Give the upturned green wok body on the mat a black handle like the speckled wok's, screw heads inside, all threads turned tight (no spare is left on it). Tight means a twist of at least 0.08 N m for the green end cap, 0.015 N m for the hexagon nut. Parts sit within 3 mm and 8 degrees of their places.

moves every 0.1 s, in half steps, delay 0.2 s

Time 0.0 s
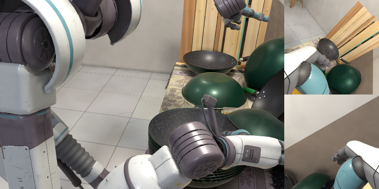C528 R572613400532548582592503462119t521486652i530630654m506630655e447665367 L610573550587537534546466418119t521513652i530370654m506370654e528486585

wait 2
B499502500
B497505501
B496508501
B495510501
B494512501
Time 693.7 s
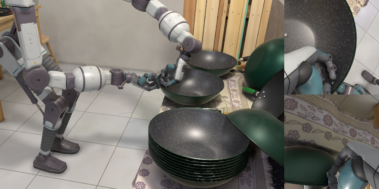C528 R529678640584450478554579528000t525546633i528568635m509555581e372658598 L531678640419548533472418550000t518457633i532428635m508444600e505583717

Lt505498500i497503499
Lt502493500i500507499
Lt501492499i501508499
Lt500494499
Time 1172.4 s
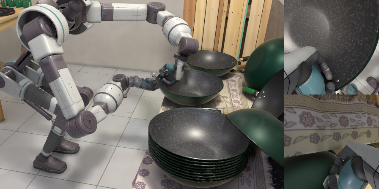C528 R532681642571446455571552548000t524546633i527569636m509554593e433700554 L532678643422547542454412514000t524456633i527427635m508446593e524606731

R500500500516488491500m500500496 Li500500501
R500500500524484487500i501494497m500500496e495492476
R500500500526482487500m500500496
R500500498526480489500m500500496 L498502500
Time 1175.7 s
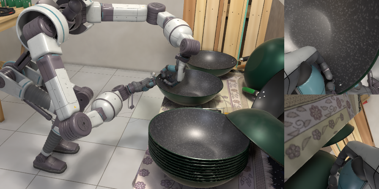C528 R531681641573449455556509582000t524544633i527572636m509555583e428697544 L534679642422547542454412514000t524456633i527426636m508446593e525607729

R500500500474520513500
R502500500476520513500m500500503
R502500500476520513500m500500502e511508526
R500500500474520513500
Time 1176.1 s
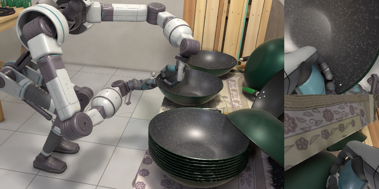C528 R532681642572447454567532567000t524544633i527573636m509554591e429699549 L534679642422547542454412514000t524456633i527427636m508446593e525607729

R500500502474520513500
R500498500476518511500
R500498500485510507500
Rt500500501
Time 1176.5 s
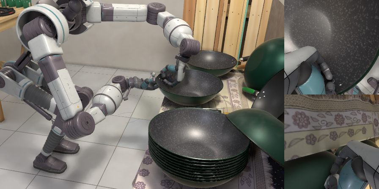C528 R531681642571446455570549551000t524544633i527573636m509554592e431701554 L534679642422547542454412514000t524456633i527427636m508446593e525607729

R502500500
hold
Ri500499500
Rt500503500i500496500 L498496500
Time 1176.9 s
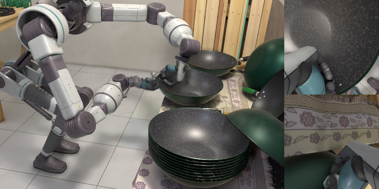C528 R531681642571445455571553547000t524545633i527573636m509554593e431701555 L534679642422547542454412514000t524456633i527427636m508446593e525607729

R500500500500502500500t500505500i500495500 L492490502
Ri500494500 L490492502
Rt500500499i500499499 L492498502
Rt501502498i501497498m500500499 L494504501
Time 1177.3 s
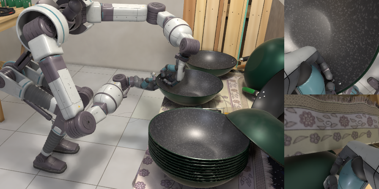C528 R531681642570445454571553546000t524547634i527569636m509554593e431702555 L533678643422547542454412514000t524456633i527427636m508446593e525606730

Rt501504496i501495496m500499496 L495504503
R500500500507494496500t501506497e502494489
R500500500519488492500i501494497m500500496 L496502501
R500500498524484489500i501495498m500500496
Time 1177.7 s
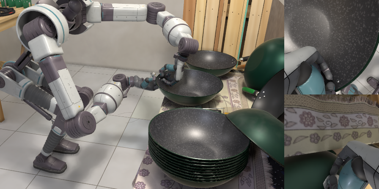C528 R531681642570445454571551549000t524546633i527569635m509554589e431701554 L532678643422548542454412514000t524456633i527427635m508446593e524607731

R500500498526482487500i501495497m500500496 Li500500501
R500500500526480487500i501494497m500500496
R500500498526478487500m500500496e496486470
R500500498526478487500m500500496
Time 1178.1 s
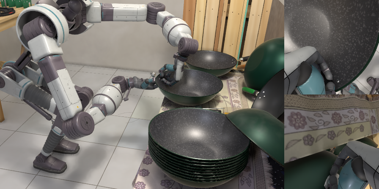C528 R531681642571447453568536564000t524546633i527569636m509554585e429700550 L532678643422548542454412514000t524456633i527427635m508446593e524607731

R500502498526480487500
R500502498524480487500m500501497
R502502500524478487500
R502502498526478487500e504486479
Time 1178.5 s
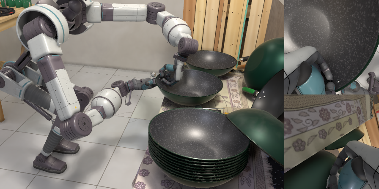C528 R531681642573449454560515578000t524546633i527569636m509554581e427698545 L532678643422548542454412514000t524456633i527428635m508446593e524607731

R500502498526480487500m500501499
R502502498524480487500 Li499499501
R502502498525480485500
R502502498520486488500
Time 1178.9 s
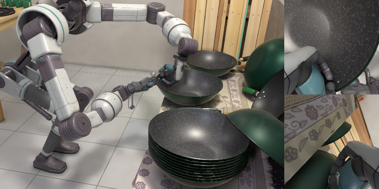C528 R531681642575450455548493588000t524546633i527569636m509555579e428696541 L532678643422548542454412514000t524456633i527428635m508446593e524607731

hold
hold
R500500500 Li499498501
hold
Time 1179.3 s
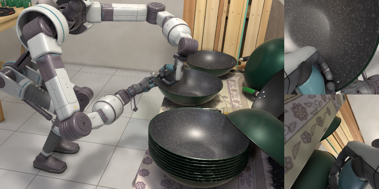C528 R531681642575450456540481590000t524546633i527569636m509556579e429695541 L532678643422548542454412514000t524456633i527428635m508446593e524607731

hold
hold
hold
R502502500t501504498i501497498 L502500500
R502502500498502500500t500501500i500499500 L504498499
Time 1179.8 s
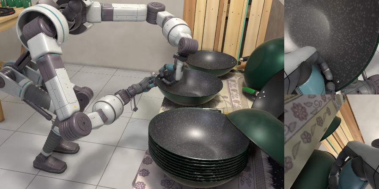C528 R531681642575450456540481590000t524546633i527569636m509556579e429695541 L532678643422548542454412514000t524456633i527427635m508446593e524607731

R502502500489508506500t500499500i500501500 L506498499
R500502500480514512500 L507500496
R500500500476518513500t500498500i500502500 L509504496i500501499
R500500502474520513500t500498500i499503500m500499504 L508508498
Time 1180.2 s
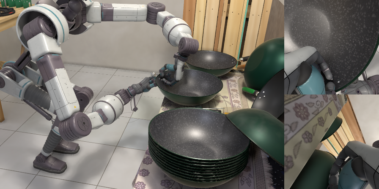C528 R531681642575450456544487589000t524546633i527569636m509556579e427696542 L533678643422547542454412514000t524456633i527426636m508446593e525607730

R500500502474520513500m500500507e499510515 L504508501
R500500502474520513500i500502500m500500507
R500498502476520513500m500500508
R500500502476520513500t501500500m500500506
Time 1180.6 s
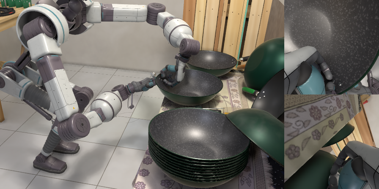C528 R531681642573449455558512580000t523544633i527572636m509555585e426699545 L534679643422547542454412514000t524456633i527427635m508446593e525608730

R500500500476520513500m500499506
R500500500474520513500e509508525
R500500500474520513500
R502500502474520511500
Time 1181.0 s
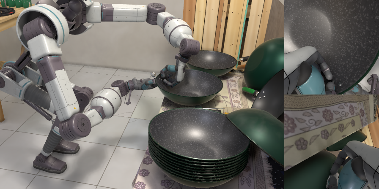C528 R531681642571447454567533567000t524544633i527573636m509554592e427701550 L534679643422547542454412514000t524456633i527427635m508446593e525608730

R502500502474518513500
R502500500478518513500
R500500500487512509500
hold
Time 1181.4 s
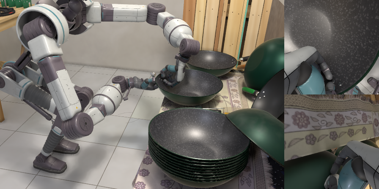C528 R531681642570445455571551549000t525544633i527573636m509554593e429703555 L534679643422547542454412514000t524456633i527427635m508446593e525608730

R500500500500500500500t499500501
hold
Rt499501500i500498499 L500498500
Rt500504500i500494500 L496492501500502500500
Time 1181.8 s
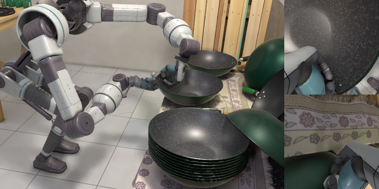C528 R531681642570445454571553547000t524544633i527573636m509554593e429703556 L534679643422547542454412514000t524456633i527427635m508446593e525608730

R500498500t500505500 L490488502
Ri500495500 L490494502
Rt500500499i500499499 L492500502
Rt501502497i501496497m500500498 L494504501
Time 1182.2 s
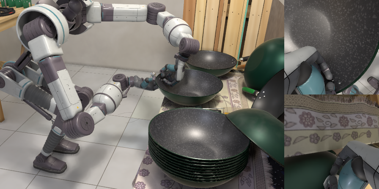C528 R531681642570446454571552547000t524547634i527569636m509554593e429703556 L533677643423547542454412514000t524456633i527427635m508446593e525607731

R500498500502500500500t501505496i501494496m500499496 L495504503
R498500500511494494500e500494488
R498500500520486490500t500506497m500500496 Li500500501
R500500498526482487500m500500496
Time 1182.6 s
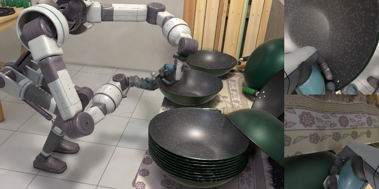C528 R531681642570446454571549550000t524546633i527569636m509553589e429703556 L531678643423548542454412514000t524456633i527427635m508446593e524607731

R500500498526480487500m500500496
R500500500526480487500m500500496
R500500498526480487500
R500500498524480487500m500500496e498486472
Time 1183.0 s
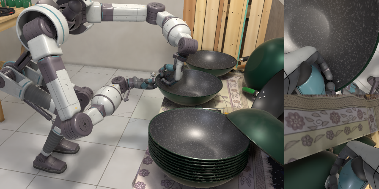C528 R531681642571448453568533565000t524546633i527569636m509553585e426702551 L531678643423548542454412514000t524456633i527428635m508446593e524607731

R500502498524478487500 Li499499501
R502502498524478487500
R502502498524480487500m500501498
R500502498526480487500
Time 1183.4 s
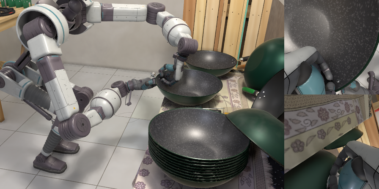C528 R531681642573449454558510581000t524546633i527569636m509553581e426699545 L531678643423547542454412514000t524456633i527428635m508446593e524607731

R500502498526480487500 Li499499501
R502502498524480487500m500502499
R502502498524482487500e514488489 Li499498501
R502502500515490491500
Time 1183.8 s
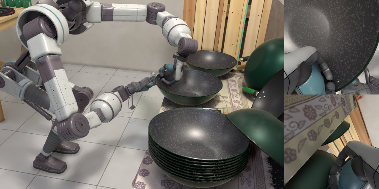C528 R531681642574450455547491588000t523546633i527569636m509555579e426697542 L531678643423548542454412514000t524456633i527428635m508446593e524607731

R502502500
hold
R500502498500500500500
hold
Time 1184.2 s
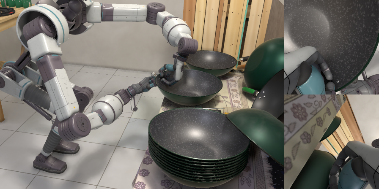C528 R531681642575450456540481590000t523546633i527569636m509556579e427696542 L531678643423548542454412514000t524456633i527427635m508446593e524607731

Rt501505498i501495497 L500502500
Rt500502499i500498499 L502500500i499499502
R502502500498502500500t500499500i500501500
R502502500489508504500 L502500500
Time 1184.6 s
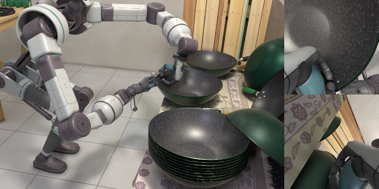C528 R531681642575450456540481590000t523546633i527569636m509556579e427696542 L532678643423547542454412514000t524456633i527427636m508446593e524607731

R500502500480514510500t500498500i500501500
R500500500474518513500t500498500i500502500m500500501 Li500499500
R500498502474520513500i499503500m500499502
R500500502476520513500m500499504e497512517 Li500500499
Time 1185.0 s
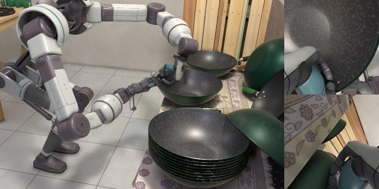C528 R531681642574449456551498586000t523544633i527571636m509556579e425698543 L532678643423547542454412514000t524456633i527426637m508446593e524607731

R500500502476520513500i500502500
R500500502474520513500m500499504
R500498502474520513500
R500500500476522513500t501500500m500499505
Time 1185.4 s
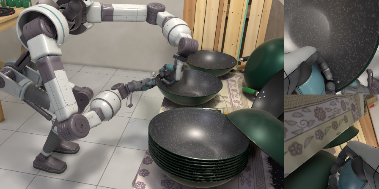C528 R531681642572448455561517578000t523544633i527573636m509555583e425701547 L532678643423547542454412514000t524456633i527427636m508446593e524607731

R500500500476522513500m500500505e507510527
R502500500474520513500m500500505
R502500502474518513500m500500504
R500500500474520513500
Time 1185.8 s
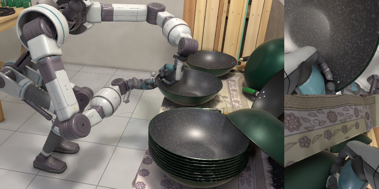C528 R531681642571446454569537562000t524544633i527573635m509554589e426703552 L532678643423547542454412514000t524456633i527427636m508446593e524607731

R500500500476518513500
R500500500487510509500
R502500500496504503500
Rt500499501
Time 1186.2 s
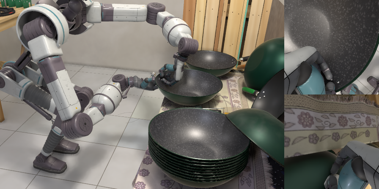C528 R531681642570445455571553547000t524544633i527573636m509554591e427704557 L532678643423547542454412514000t524456633i527427636m508446593e524607731

R500498500t499499501
hold
hold
hold
R502498500
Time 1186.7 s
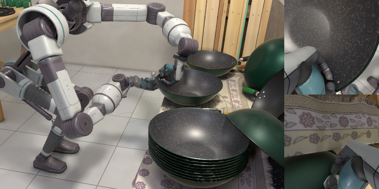C528 R531681642570445454571552547000t524544633i527573635m509554591e427705557 L532678643423547542454412514000t524456633i527427636m508446593e524607731

hold
Li500501500
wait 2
Rt500502501i500498500m500500502
R500498500t500505500i500495500 L498500500
Li500500499
Rt500504500i500495500 L498500502
Rt500500499i500499499 L498502502i500499500
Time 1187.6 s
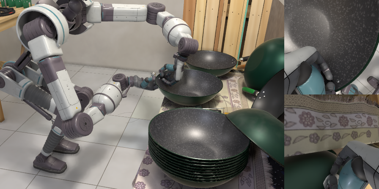C528 R531681642570445454571552547000t524547634i527570636m509554593e427705557 L532678643423547542454412514000t524456633i527428635m508446593e524607731

R502500500502500500500t501503498i501497498m500500498 L496502503
R502498500511494494500t501505496i501495496m500499496e502494489
R500500500520486490500t501506497i501494497
R500500500526482487500m500500496 L498502500
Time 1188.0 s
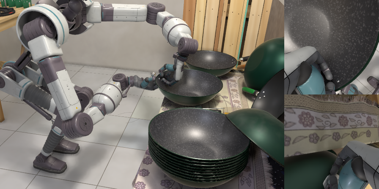C528 R531681642570446453571547552000t524547633i527569635m509554590e427704557 L532678644423548542454412514000t524456633i527428634m508446593e524607732

R500500500526480487500m500500496
R500500500526480487500m500500496 Li499499502
R500500498526478487500m500500496e496488470 Li499498502
R500502498524478487500
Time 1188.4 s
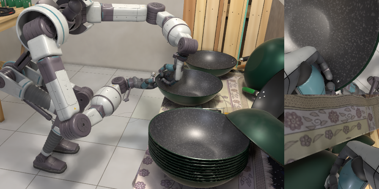C528 R531681642571448452568531567000t524547633i527569635m509553586e425703552 L531678643423548542454412514000t524456633i527428635m508446593e524607731

R500502498524480487500m500500496
R500502498524480487500
R500502498524478487500m500500497e504484477
R502502498526478487500m500501498
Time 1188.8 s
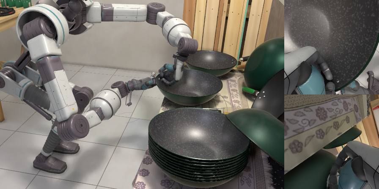C528 R531681642573449454559510580000t524547633i527569636m509554582e424701547 L531678643423548542454412514000t524456633i527427635m508446593e524607731

R502502498526480487500
R502502498524480487500
R502502498524482487500m500502499
R502502500515490491500
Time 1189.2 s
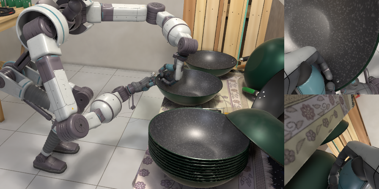C528 R531680642574450455545489588000t524547633i527569636m509554580e425698543 L531678644423548542454412514000t524456633i527427635m508446593e524607731

hold
hold
R500502500500500500500t501505498i501495498 L500500500i499498502
R500502500498502500500t500502499i500498499
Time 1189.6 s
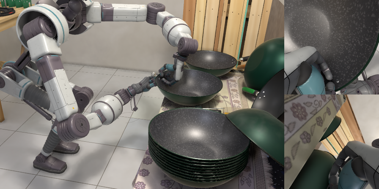C528 R531680642574450456541481589000t523547633i527569636m509556579e426698543 L532678643423548542454412514000t524456633i527427635m508446593e524607731

R500502500489508506500t500499500i500501500 L500500500
R500502500480514512500e495504503
R500502500476518513500t500498500i500501500 L500502500
R502500502474520513500t500498500i500501500
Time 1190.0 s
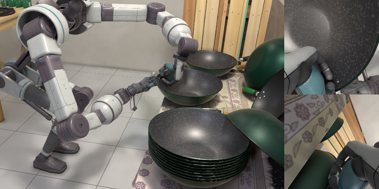C528 R531681642574450455548492588000t523546633i527570636m509556579e425698543 L532678643423547542454412514000t524456633i527427636m508446593e524607731

R500500502474520513500t500498500i500502500 Li500499500
R500498502476520513500m500499503
R500500500476520513500
R500500500476520513500m500499505e504510522 Li500499500
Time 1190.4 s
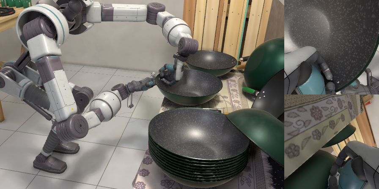C528 R531681642573449454559512580000t523544633i527572636m509556579e423701547 L532678643423547542454412514000t524456633i527426636m508446593e524607731

R500500502474520513500
R502500502474520513500m500499505 Li500500499
R502500500476520513500t501500500
R502500500476520513500m500500504
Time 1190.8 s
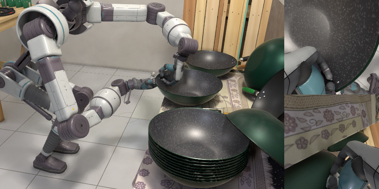C528 R531681642571447454567533566000t523544633i527572636m509555585e424703552 L532678643423547542454412514000t524456633i527426636m508446593e524607731

R500498500474520513500e511506526 Li500501500
R500498500476518513500
R502500500485510509500
R502500500t499499501
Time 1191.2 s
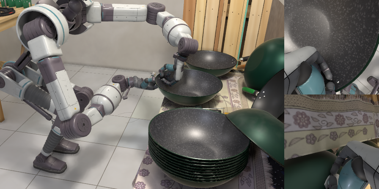C528 R531681642570445454571550549000t525545633i527572636m509555588e426705557 L532678643423547542454412514000t524456633i527427635m508446593e524607731

hold
hold
R500498502502502500500t499502501i500496500m500500504 L500500502500502500500
Rt500504500i501494499
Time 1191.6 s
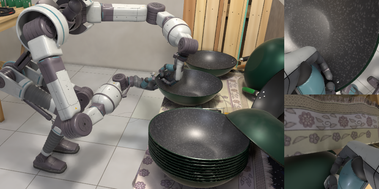C528 R531681642570445454571552547000t524545633i527572636m509555589e426705558 L532678643423547543454412514000t524456633i527427635m508446593e524607731

Rt500504500 L498500502500502500500
R502500500t500505500i500500499
Rt500502499i500498499 L498502500
R502500500502500500500t501504497i501495497m500500497 L496502501
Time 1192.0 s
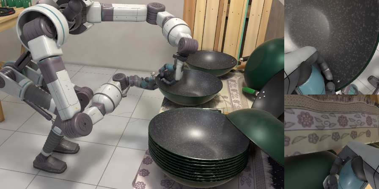C528 R531681643570446453572552546000t524547634i527570636m509555592e426706559 L532678644423547544454412515000t524456633i527427635m508446593e524607731

R500500500511492494500t501505496i501492496m500499496
R500500500520486488500i501493497
R500500498524482487500m500500496 L498502502i500499501
R500500500526480487500i501494497m500500496e496490470 L498502502
